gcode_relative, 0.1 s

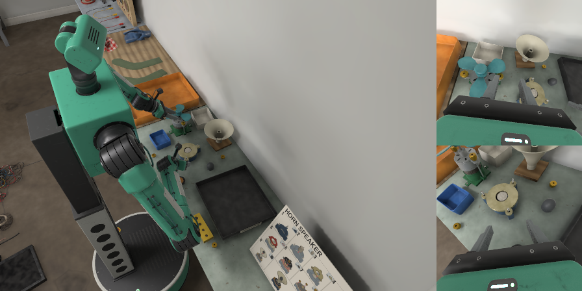R 353 53 890, 49 49 -72, 71 -71 0, 76. L 423 288 996, 74 -13 -66, -13 -99 6, 44. Base. Camera 32 -954 2183, 31 59 -75, 88 -47 0

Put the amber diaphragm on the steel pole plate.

T1 G91 G1 X-12.1 Y-14.6 Z-4.2 A0.6 B-0.5 C-1.7 S75.7
